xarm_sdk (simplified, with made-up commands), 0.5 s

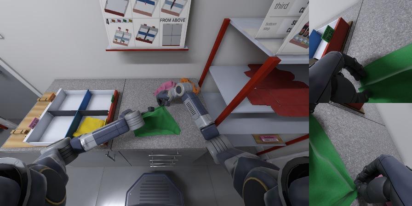R 568 -50 24, 0 -1 -100, 62 79 -1, 0, tips 14 50 121, 21 54 125, 4 52 124, -10 43 56, -22 42 51. L 447 138 16, 2 2 -100, -82 -57 -3, 28, tips 14 -26 124, 24 -70 126, 6 -68 125, -10 -40 66, -21 -39 59. Base. Head 0 52. Camera 108 0 635, 61 0 -79, 0 -100 0
right.set_servo_cartesian([568.3, -49.6, 23.6, -179.7, 0.2, 141.8])
right.set_gripper_position(0)
right.move_thumb(14.3, 49.6, 120.7)
right.move_index(20.8, 54.4, 125.3)
right.move_middle(3.5, 51.9, 124.2)
right.move_ring(-9.7, 42.9, 55.8)
right.move_little(-21.7, 41.6, 51.1)
left.set_servo_cartesian([447.5, 138.0, 15.8, -178.4, 0.3, -55.2])
left.set_gripper_position(247)
left.move_thumb(14.5, -26.2, 124.1)
left.move_index(24.1, -70.1, 126.3)
left.move_middle(6.1, -68.3, 125.5)
left.move_ring(-9.6, -39.9, 65.8)
left.move_little(-21.5, -39.0, 59.2)
base.move(0.0, 0.0, 0.0)
head.move(0.0, 52.0)

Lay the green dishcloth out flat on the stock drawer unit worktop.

right.set_servo_cartesian([568.6, -49.4, 23.5, -179.7, 0.2, 141.9])
right.move_thumb(19.7, 74.0, 105.8)
right.move_index(19.7, 35.9, 116.8)
right.move_middle(4.4, 37.1, 115.6)
right.move_ring(-10.2, 42.5, 55.9)
right.move_little(-21.3, 41.6, 51.1)
left.set_servo_cartesian([447.6, 138.5, 27.5, -178.4, 0.4, -55.1])
left.set_gripper_position(223)
left.move_thumb(15.2, -26.2, 125.1)
left.move_index(24.1, -67.1, 125.3)
left.move_middle(6.6, -67.2, 124.9)
left.move_ring(-9.7, -39.9, 65.8)
left.move_little(-21.3, -39.3, 59.3)
